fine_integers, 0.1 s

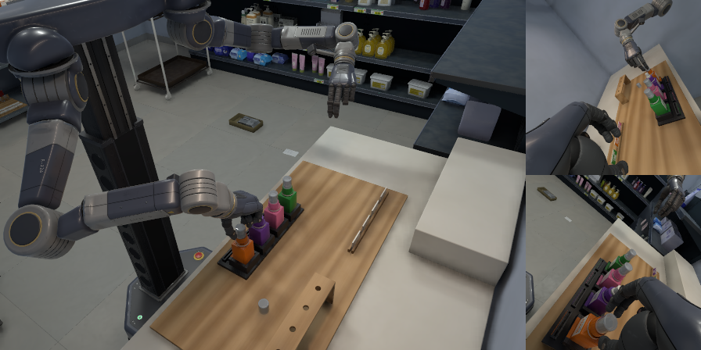R 446 -104 145, 0 1 -100, 2 100 1, 33, tips 15 23 124, 24 70 126, 6 71 125, -10 42 63, -22 40 57. L 465 355 230, 12 -31 -94, -33 88 -34, 33, tips 15 -23 124, 23 -71 125, 7 -71 125, -10 -40 66, -21 -39 60. Base. Camera 859 -578 803, -45 63 -63, 84 55 -5
44596,-10361,14459,301,31389,112,3274,1496,2282,12415,2366,7048,12555,636,7063,12541,-983,4165,6344,-2172,3974,5662,46532,35471,23039,-5342,29847,-5172,3261,1456,-2301,12393,2336,-7053,12543,654,-7071,12493,-955,-3973,6643,-2138,-3861,5977,0,0,0

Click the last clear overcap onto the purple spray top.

45735,-11222,16911,1534,31360,98,3249,1516,2247,12413,2339,7025,12571,634,7049,12560,-986,4087,6440,-2182,3963,5798,46528,35473,23035,-5343,29847,-5169,3258,1471,-2302,12395,2333,-7047,12544,651,-7067,12493,-960,-3977,6651,-2120,-3858,5981,0,7,-5
